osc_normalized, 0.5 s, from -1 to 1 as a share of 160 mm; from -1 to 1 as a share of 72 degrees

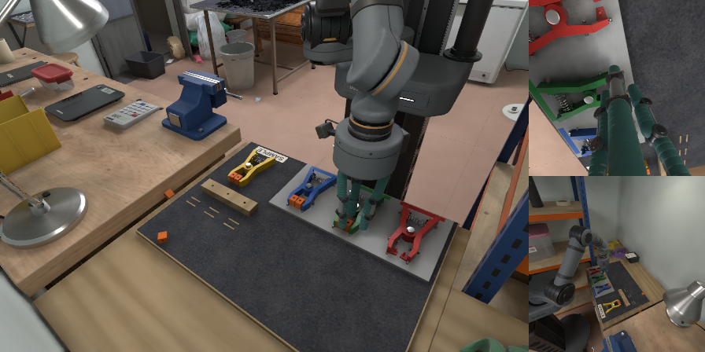R 486 131 59, 1 -1 -100, 89 46 1, 29. Base. Camera 902 260 529, -59 -48 -65, -59 81 -7

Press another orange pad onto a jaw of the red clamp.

[0.202, -0.285, 0.152, 0.002, 0.003, -0.296, 0.49, 0.000, 0.000, 0.000]
